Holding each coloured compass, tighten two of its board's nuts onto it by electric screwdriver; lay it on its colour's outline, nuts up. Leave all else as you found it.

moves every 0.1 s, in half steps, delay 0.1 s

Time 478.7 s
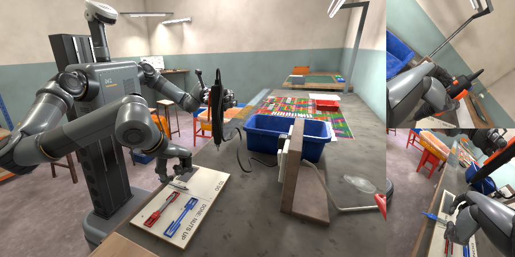C522 R481582365502600496570502571007t517530607i525563609m506544575r487540567e382555362 L516536398470502405405500530041t516482624i526425624m506425625r487461559e487568531

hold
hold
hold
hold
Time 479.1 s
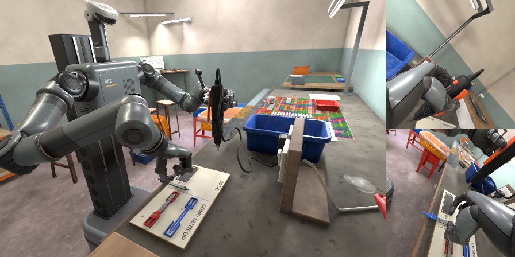C522 R481582365502600496570502571007t517530607i525563609m506544575r487540567e382555362 L516536398470502405405500530041t516482624i526425624m506425625r487461559e487568531

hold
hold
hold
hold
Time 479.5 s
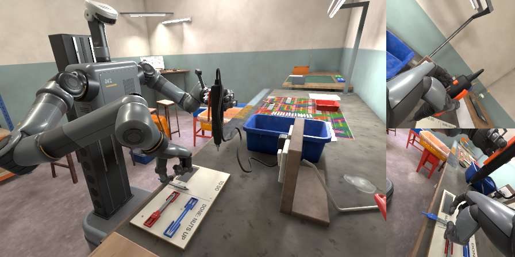C522 R481582365502600496570502571007t517530607i525563609m506544575r487540567e382555362 L516536398470502405405500530041t516482624i526425624m506425625r487461559e487568531

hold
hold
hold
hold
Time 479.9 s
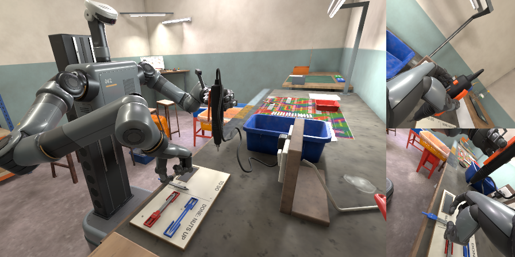C522 R481582365502600496570502571007t517530607i525563609m506544575r487540567e382555362 L516536398470502405405500530041t516482624i526425624m506425625r487461559e487568531

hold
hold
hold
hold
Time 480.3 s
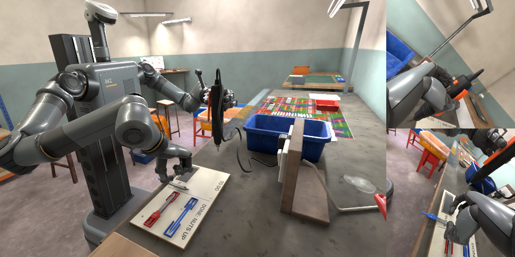C522 R481582365502600496570502571007t517530607i525563609m506544575r487540567e382555362 L516536398470502405405500530041t516482624i526425624m506425625r487461559e487568531

R500504500500498500500
R502508500
R504510500
R504510500
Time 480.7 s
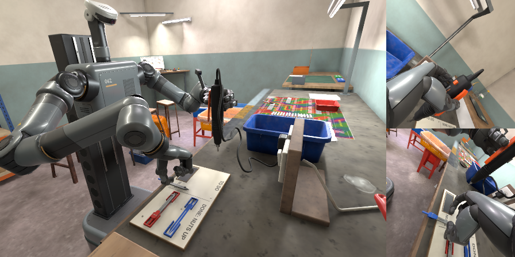C522 R482584364501600496569502572007t517530607i525563609m506544575r487540567e383556363 L516536398470502405405500530041t516482624i526425624m506425625r487461559e487568531

R502510500498498500500
R502510500
R502510500
R502508502
